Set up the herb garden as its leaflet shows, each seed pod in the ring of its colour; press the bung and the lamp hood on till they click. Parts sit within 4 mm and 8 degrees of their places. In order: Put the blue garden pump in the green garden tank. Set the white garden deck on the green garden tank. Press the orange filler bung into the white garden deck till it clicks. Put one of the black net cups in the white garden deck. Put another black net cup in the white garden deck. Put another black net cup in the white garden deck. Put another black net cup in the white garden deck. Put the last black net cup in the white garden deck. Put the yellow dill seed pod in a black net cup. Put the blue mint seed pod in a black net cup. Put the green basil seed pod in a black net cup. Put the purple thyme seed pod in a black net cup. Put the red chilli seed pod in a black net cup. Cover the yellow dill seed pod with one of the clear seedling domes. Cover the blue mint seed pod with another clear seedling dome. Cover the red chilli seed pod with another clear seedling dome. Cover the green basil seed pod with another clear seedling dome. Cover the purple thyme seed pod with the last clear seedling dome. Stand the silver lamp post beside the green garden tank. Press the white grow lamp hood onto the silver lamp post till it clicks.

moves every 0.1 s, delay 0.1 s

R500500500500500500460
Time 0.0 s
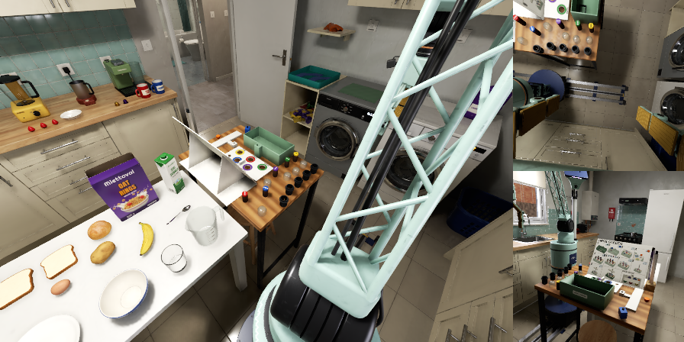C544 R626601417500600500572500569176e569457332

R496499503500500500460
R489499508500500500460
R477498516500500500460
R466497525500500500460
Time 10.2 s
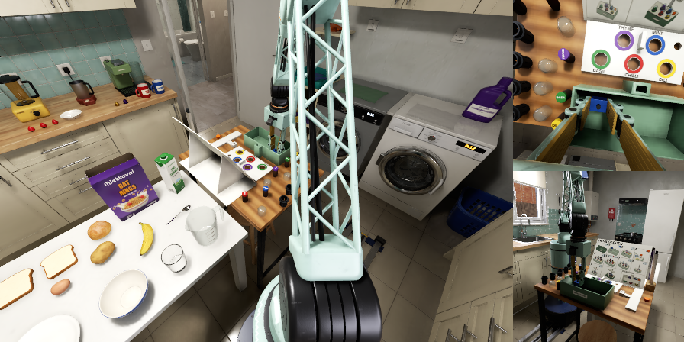C544 R528669467500600500430500572039e528492392

R500504500
hold
R500501500
hold
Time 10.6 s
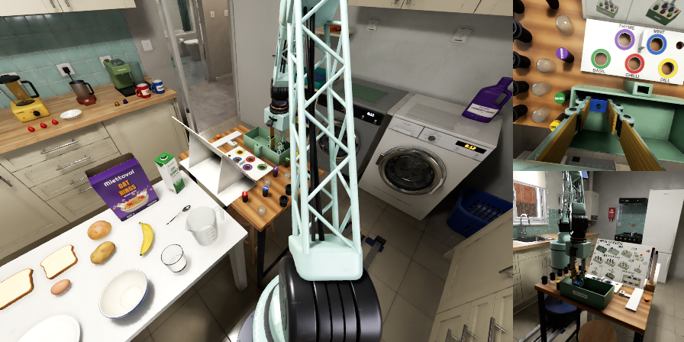C544 R528670466500600500430500572039e528493393

hold
hold
hold
hold
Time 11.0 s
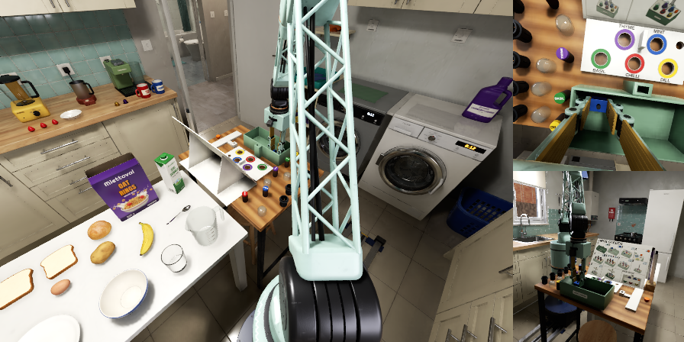C544 R528670466500600500430500572039e528493393

hold
R500500500500500500510
R500500500500500500508
hold
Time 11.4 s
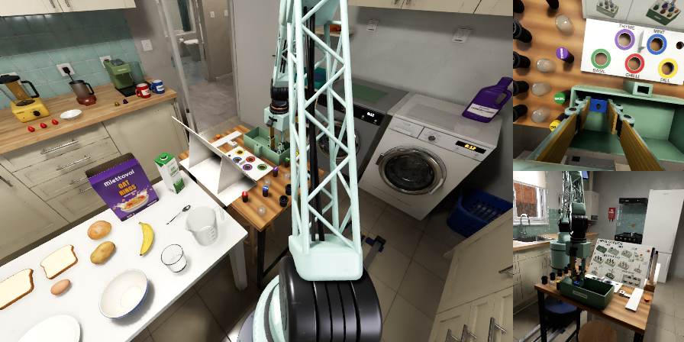C544 R528670466500600500430500572045e528493393

hold
R500497500
R500490500
R500480500
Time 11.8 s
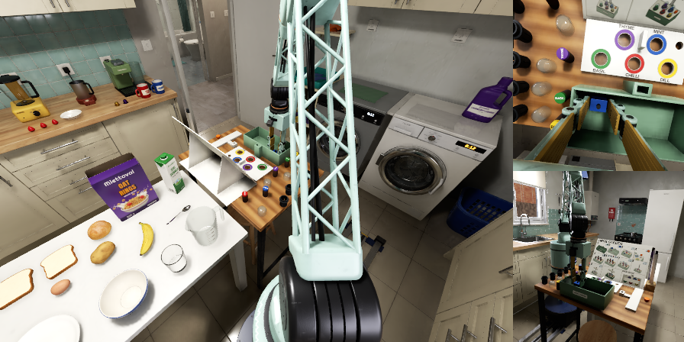C544 R528669466500600500430500572047e528493393

R500468500
R499461500
R498461500
R490470497
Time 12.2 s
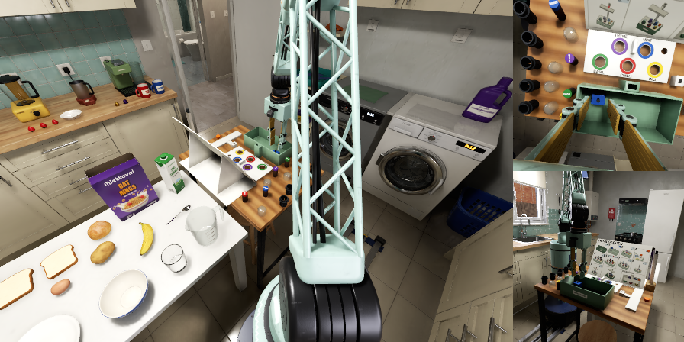C544 R528655467500600501430499572047e528486386

R475482492
R458493487
R446502483
R441508482
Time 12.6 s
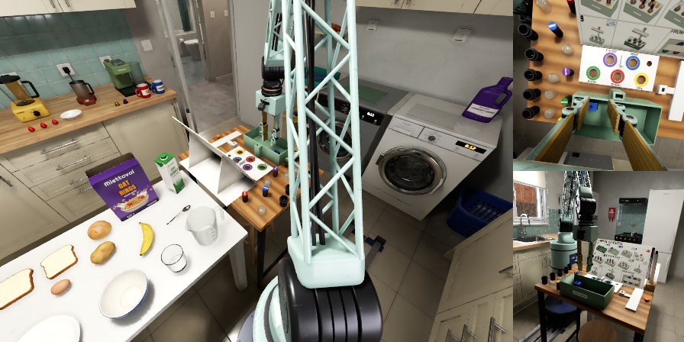C544 R515648463500600501430500572047e522480380

R441513482
R446518483
R454522486
R466525489
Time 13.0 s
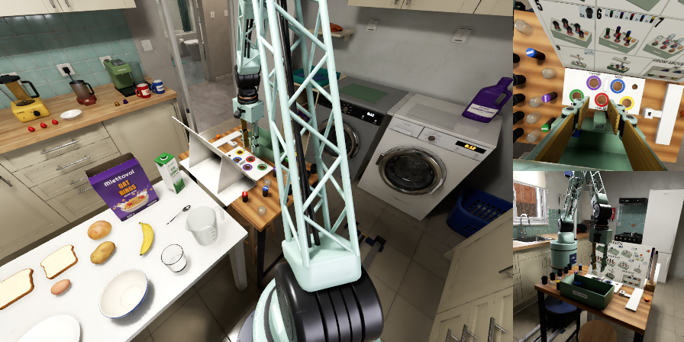C544 R491655456502600501430501572047e508481379

R480525493
R490523497
R497517500
R499510500
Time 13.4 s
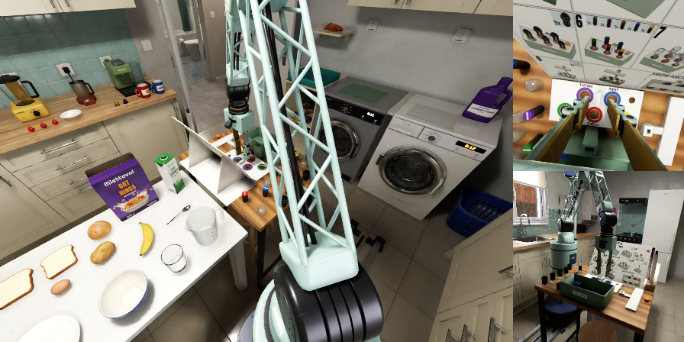C544 R483665453501600500430501572047e500486383

hold
hold
hold
hold
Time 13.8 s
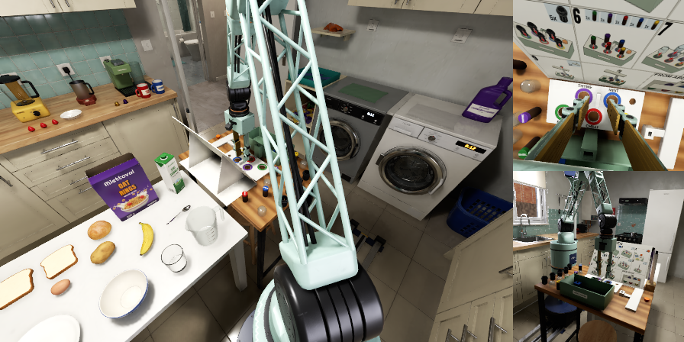C544 R483666453500600500430500572047e500487384

R501506500
R501512499
R501517499
R500517499
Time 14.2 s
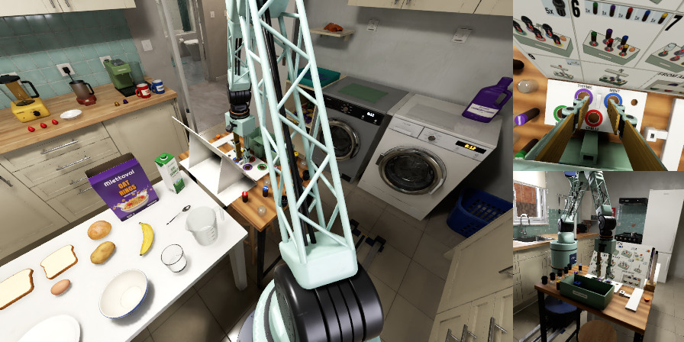C544 R483670453500600500430500572047e500489385

R500513500
R500509500
hold
R500501500
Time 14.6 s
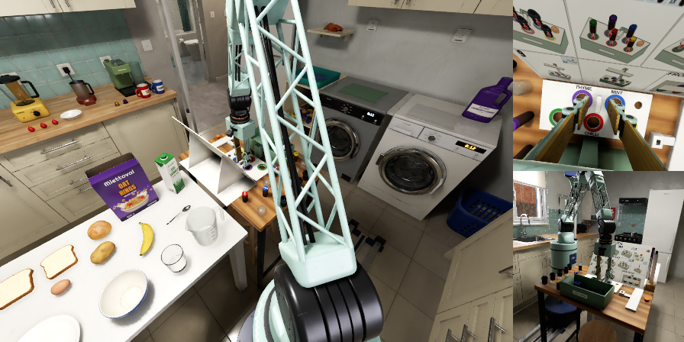C544 R483675453500600500430500572047e499492389

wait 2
R500500500500500500460
R500500500500500500490
R500500500500500500490
R500501500500500500460
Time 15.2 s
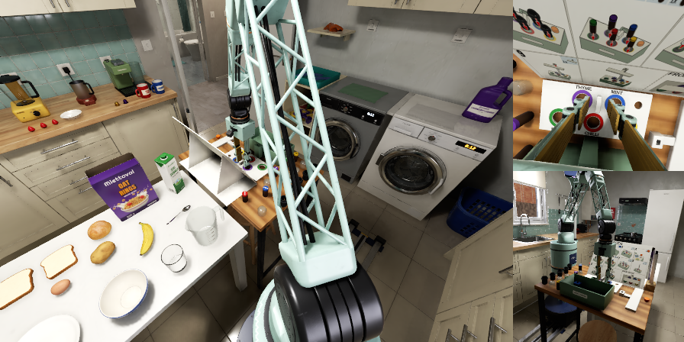C544 R483675453500600500430500572041e499492389

R500500500500500500463
R500500500
hold
hold
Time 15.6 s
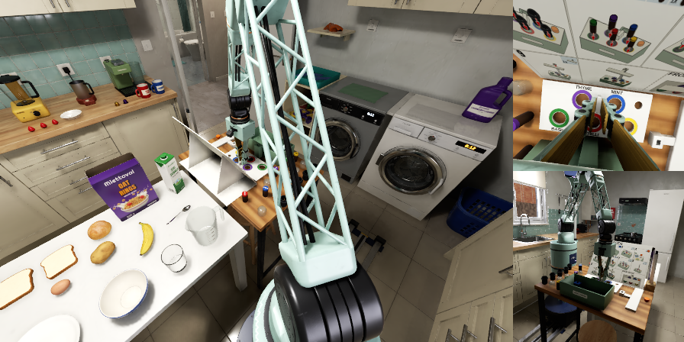C544 R483675453500600500430500572011e499492389

R500496500
R500489500
R500476500
R500463500
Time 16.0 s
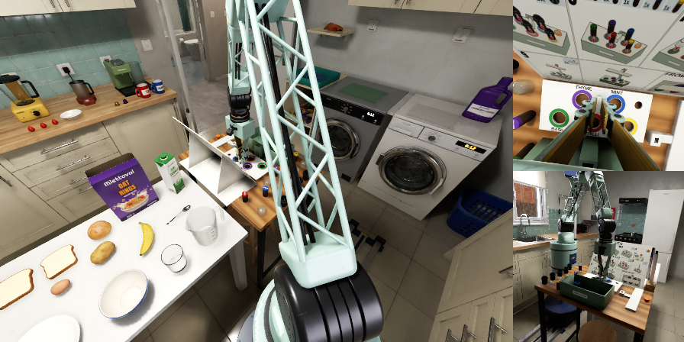C544 R483672453500600500430500572011e499491388

R500454500
R500452500
R503458503
R507467508
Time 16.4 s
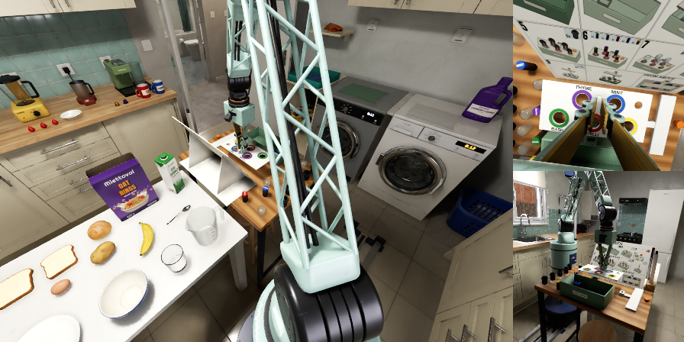C544 R483653453500600501430499572011e502481377

R517477518
R530486530
R540494539
R544500544
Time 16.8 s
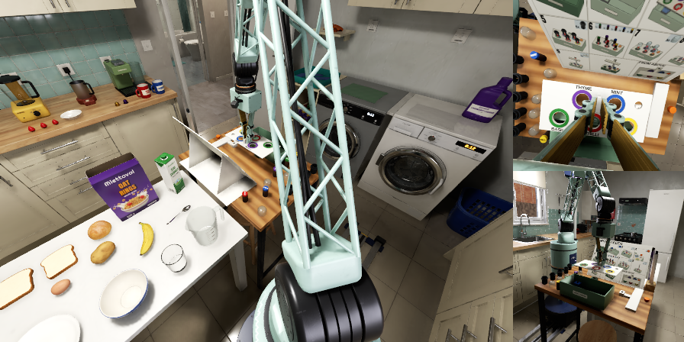C544 R492644462500600499430500571011e507478376

R542505541
R537509536
R528513528
R518516519
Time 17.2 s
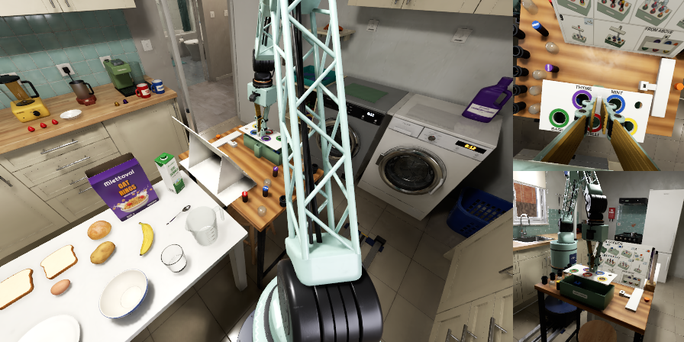C544 R509646478499600498430500572011e518487387

R510517510
R504513503
R500508500
hold
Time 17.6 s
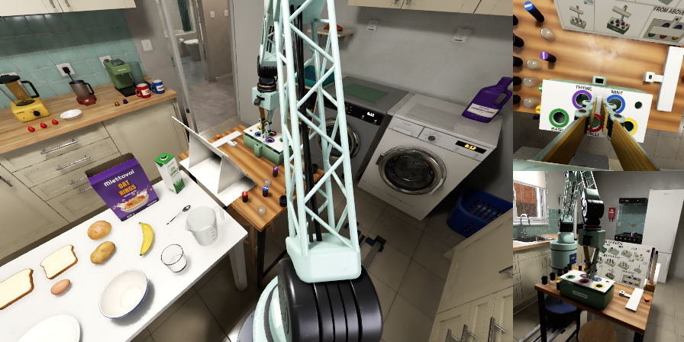C544 R513652482500600500430500572011e520492392

hold
hold
hold
R500500500
R500501500500501500500
